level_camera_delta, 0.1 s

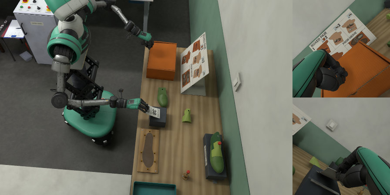R 55 1374 871, 76 64 -8, 64 -77 -7, 0, tips 15 40 124, 21 50 126, 4 53 125, -12 47 121, -28 49 109. L 74 1308 1368, 30 95 -7, -92 31 24, 0, tips 12 -41 123, 22 -47 125, 4 -50 126, -13 -51 121, -27 -53 109. Base. Camera 1513, 3 82 57, 100 -4 0

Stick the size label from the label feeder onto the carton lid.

R500460501500500500500t503516494i499489495m501495498r500500500l500500500 L500500500500500500501t501499500i501498501m501501500r500500500l500500500 B500500500
